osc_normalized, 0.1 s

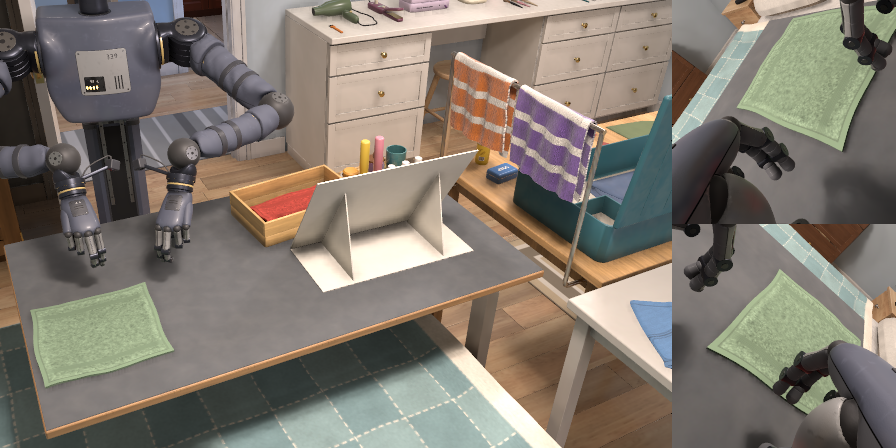R 559 -80 73, 0 0 -100, 98 18 0, 43, tips 14 18 125, 24 76 125, 6 76 125, -10 40 66, -21 39 59. L 585 86 72, 0 0 -100, -90 43 0, 43, tips 15 -18 124, 23 -76 125, 6 -76 125, -10 -40 66, -21 -39 59. Base. Camera 1979 -7 1004, -80 28 -53, 32 95 3

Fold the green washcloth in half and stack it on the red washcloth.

[0.094, -0.056, -0.006, 0.005, -0.001, 0.039, 0.08, 0.000, 0.000, 0.000, 0.000, 0.000, 0.000, 0.000, 0.000, 0.000, 0.000, 0.000, 0.000, 0.000, 0.000, 0.000, 0.074, -0.058, -0.006, -0.001, 0.002, 0.044, 0.09, 0.000, 0.000, 0.000, 0.000, 0.000, 0.000, 0.000, 0.000, 0.000, 0.000, 0.000, 0.000, 0.000, 0.000, 0.000, 0.000, 0.000, 0.000]
